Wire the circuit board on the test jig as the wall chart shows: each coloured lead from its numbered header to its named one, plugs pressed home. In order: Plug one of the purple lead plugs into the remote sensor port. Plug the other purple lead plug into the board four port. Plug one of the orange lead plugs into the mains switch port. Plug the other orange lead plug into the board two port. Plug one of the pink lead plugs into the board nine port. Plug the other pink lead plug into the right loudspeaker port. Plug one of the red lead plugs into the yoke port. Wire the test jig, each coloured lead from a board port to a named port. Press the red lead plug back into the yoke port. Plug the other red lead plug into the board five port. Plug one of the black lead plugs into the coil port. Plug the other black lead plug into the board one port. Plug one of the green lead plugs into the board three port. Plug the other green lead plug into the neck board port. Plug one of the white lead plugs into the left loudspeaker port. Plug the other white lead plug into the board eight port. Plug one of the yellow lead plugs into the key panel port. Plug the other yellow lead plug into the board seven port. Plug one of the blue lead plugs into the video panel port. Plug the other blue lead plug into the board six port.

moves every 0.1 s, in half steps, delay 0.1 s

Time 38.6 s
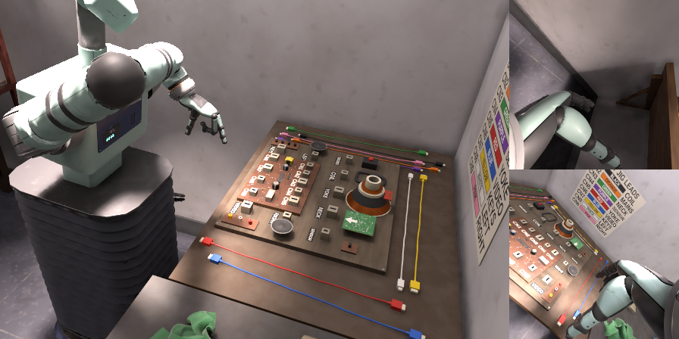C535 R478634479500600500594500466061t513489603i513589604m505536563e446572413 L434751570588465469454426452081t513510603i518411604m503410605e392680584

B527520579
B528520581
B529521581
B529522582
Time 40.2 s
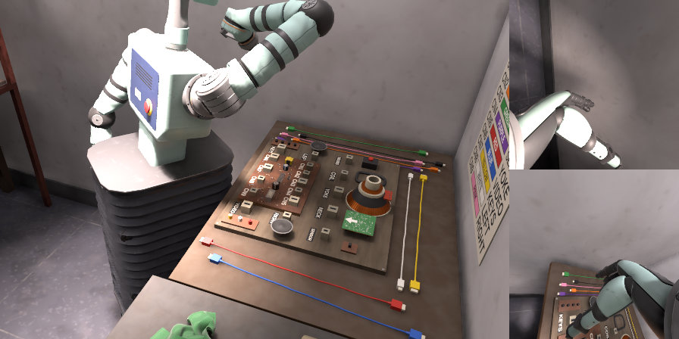C535 R509634589500600500584500555061t513489603i513589604m505536563e543572528 L409751609578466552511426434081t513510603i518411604m503410605e372680583

B512508534
B510507527
B507505520
B504503513
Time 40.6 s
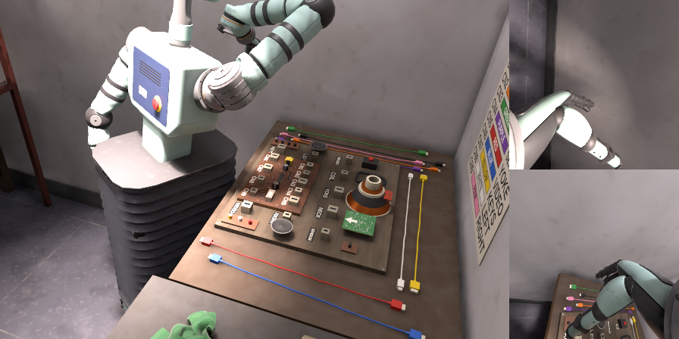C535 R506634600500600500579500562061t513489603i513589604m505536563e545572542 L405751611574466558516426435081t513510603i518411604m503410605e370680582

B502501506
hold
hold
hold
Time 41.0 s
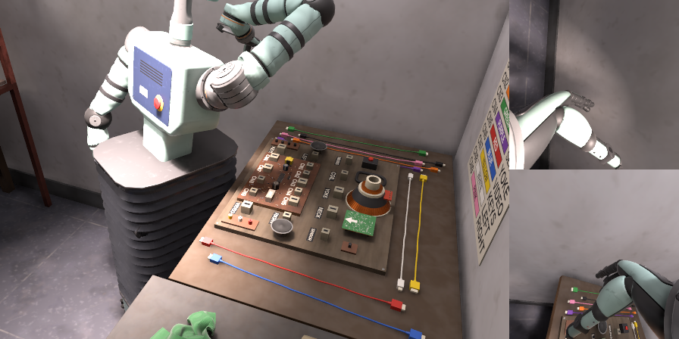C535 R505634601500600500578500563061t513489603i513589604m505536563e545572543 L405751611573465559517426435081t513510603i518411604m503410605e370680582

hold
hold
R499494499e494488497 L500494500
R499480496e480458486 L501482499e499486496
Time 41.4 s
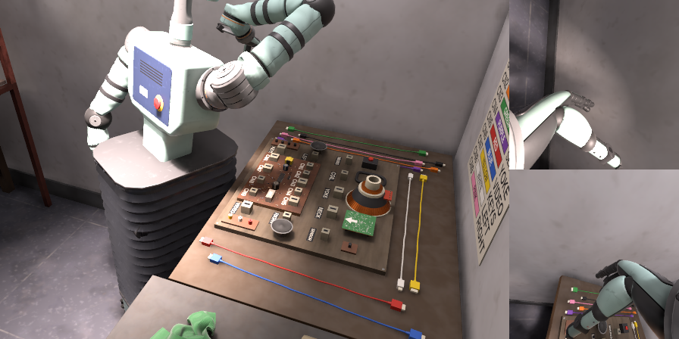C535 R505634601500600500578500562061t513489603i513589604m505536563e545571543 L405751612573465559517426435081t513510603i518411604m503410605e370680582

R497464494501500499500e469432477 L501468499501500499500e496472493
R496458496e468428478 L499460499e494464491
R499464499e476440484 L497464497e497464491
R503480500e485460490 L497478497499500501500e499478493
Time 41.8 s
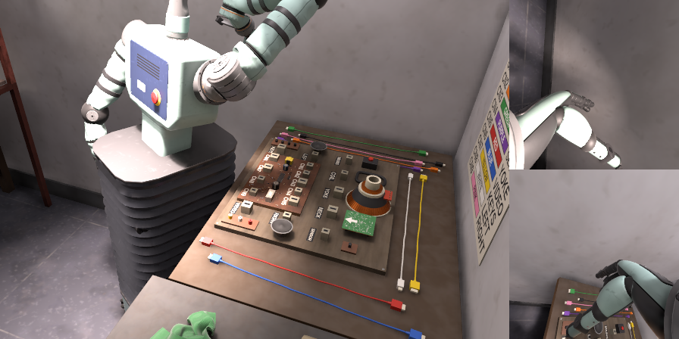C535 R505626600501600500578500562061t513489603i513589604m505536563e539556539 L405743611573464559516426435081t513510603i518411604m503410605e369672580

Re490482496
R503500500499500501500
hold
hold
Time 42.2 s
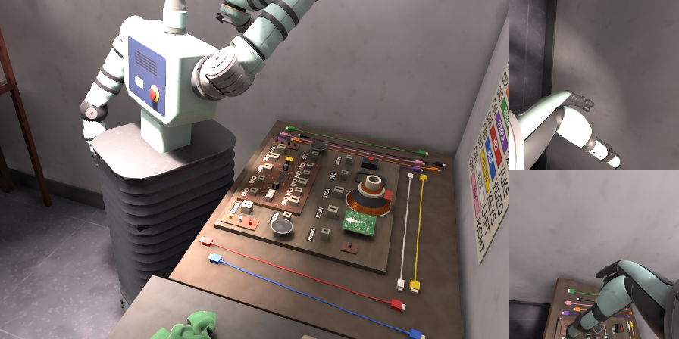C535 R505626601500600499578501562061t513489603i513589604m505536563e537554538 L405743611573466559517425436081t513510603i518411604m503410605e369671580

hold
R499496499503500500500
R499496501504504504500
R501496507507510510500
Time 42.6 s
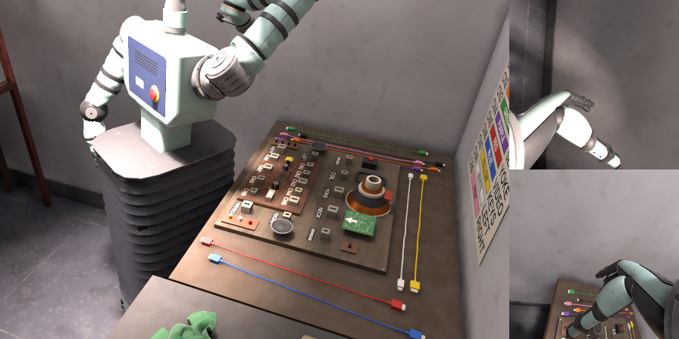C535 R505626601499600501579501562061t513489603i513589604m505536563e538555538 L405743611573465559517426435081t513510603i518411604m503410605e369671580

R504496513514516517500
R504494518519524523500
R507494524525532529500
R512492530531540537500
